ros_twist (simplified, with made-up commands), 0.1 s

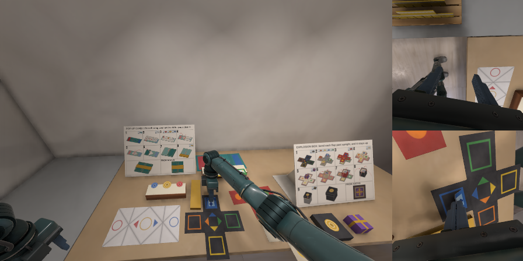R 496 -103 834, -32 0 -95, -95 3 32, 0. L 271 382 942, 0 -1 -100, 96 -26 1, 65. Base. Camera 120 -6 1431, 86 -6 -50, -6 -100 0

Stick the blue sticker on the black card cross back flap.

right_twist: {linear: {x: 0.007, y: -0.003, z: -0.015}, angular: {x: -0.02, y: -0.62, z: 0.00}}
right_gripper: {position: 0.000}
left_twist: {linear: {x: 0.000, y: 0.000, z: 0.000}, angular: {x: 0.00, y: 0.00, z: 0.00}}
left_gripper: {position: 0.065}
cmd_vel: {linear: {x: 0.000, y: 0.000}, angular: {z: 0.00}}
